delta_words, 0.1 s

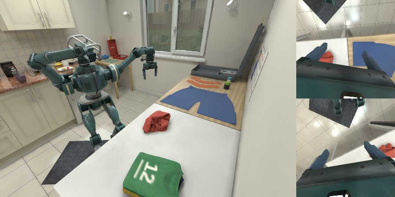R -404 333 823, 0 100 0, 80 0 60, 110. L 6 398 1094, 0 100 0, 80 0 60, 110. Base. Camera 1460, -2 49 87, 100 3 0

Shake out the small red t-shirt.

hold
